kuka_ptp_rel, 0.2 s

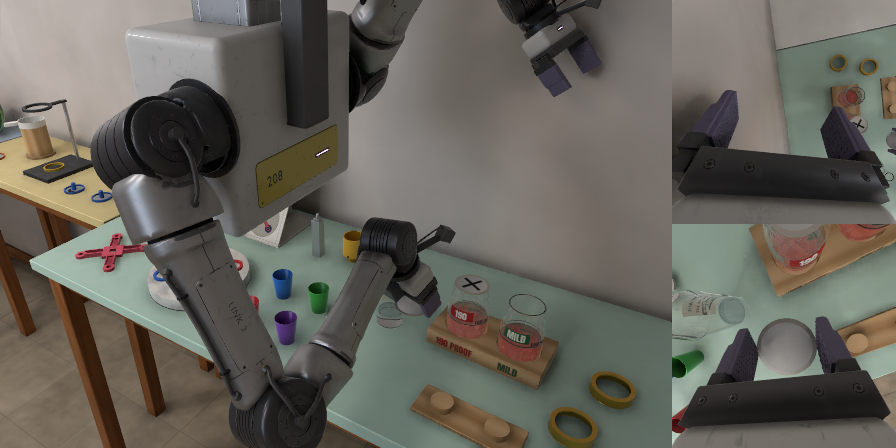R joints 28 7 -81 120 -158 88 19, 240 138 149, 14 45 -88, 95 -30 0, 65. L joints 146 -10 115 132 95 63 -142, 380 469 509, 67 2 -75, -26 -93 -26, 94. Torso joints 603. Base. Camera 556 -615 749, -48 73 -48, 84 55 -1

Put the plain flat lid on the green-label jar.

R: PTP_REL {A1 2.62, A2 -5.21, A3 1.87, A4 -3.72, A5 2.38, A6 2.16, A7 -0.17}
R: GRIP(62.1)
L: PTP_REL {A1 0.00, A2 -0.04, A3 0.05, A4 0.08, A5 0.05, A6 0.00, A7 -0.03}
